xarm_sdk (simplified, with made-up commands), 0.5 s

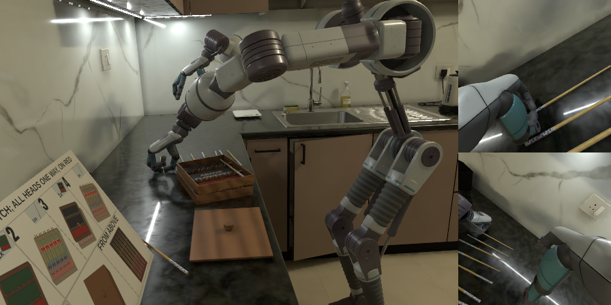R 676 -331 1067, 0 0 -100, 100 0 0, 119, tips 21 -14 152, 30 130 154, 6 130 154. L 833 -55 813, 0 0 -100, -100 -5 0, 0, tips 24 -48 133, 28 -69 135, 9 -54 84. Base. Camera 814 1361 1284, -16 -95 -28, -98 18 -4
right.set_servo_cartesian([676.0, -331.5, 1066.7, 180.0, 0.1, 90.0])
right.set_gripper_position(850)
right.move_thumb(21.3, -13.6, 151.9)
right.move_index(29.9, 129.7, 153.6)
right.move_middle(5.7, 130.4, 154.5)
left.set_servo_cartesian([832.8, -54.6, 813.4, -179.8, -0.2, -86.9])
left.set_gripper_position(0)
left.move_thumb(24.3, -47.9, 132.7)
left.move_index(27.8, -68.8, 134.7)
left.move_middle(8.7, -54.4, 84.1)
base.move(0.0, 0.0, 0.0)

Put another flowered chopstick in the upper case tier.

right.set_servo_cartesian([676.3, -331.6, 1066.5, 180.0, 0.1, 90.0])
right.move_index(30.0, 129.5, 153.6)
right.move_middle(5.7, 130.2, 154.5)
left.set_servo_cartesian([831.6, -54.1, 837.0, -180.0, -2.8, -87.0])
left.move_thumb(24.9, -50.7, 131.2)
left.move_index(28.3, -65.7, 133.7)
left.move_middle(8.7, -54.4, 81.1)
base.move(0.1, -0.1, 0.0)
